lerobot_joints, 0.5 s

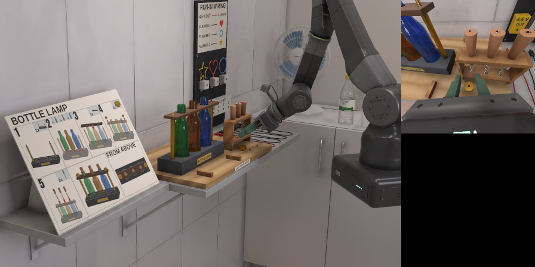R joints 61 42 118 141 37 15, 394 -326 80, 68 -44 -59, -54 -84 0, 33. Torso joints 470. Camera 1042 1489 586, -26 -93 -26, -97 26 2
{"j1.pos": 61.2, "j2.pos": 42.1, "j3.pos": 118.3, "j4.pos": 140.9, "j5.pos": 37.4, "j6.pos": 14.8, "grip.pos": 30, "t1.pos": 470.0}

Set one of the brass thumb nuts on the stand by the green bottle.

{"j1.pos": 61.5, "j2.pos": 45.3, "j3.pos": 118.7, "j4.pos": 143.5, "j5.pos": 40.7, "j6.pos": 11.3, "grip.pos": 30, "t1.pos": 470.0}
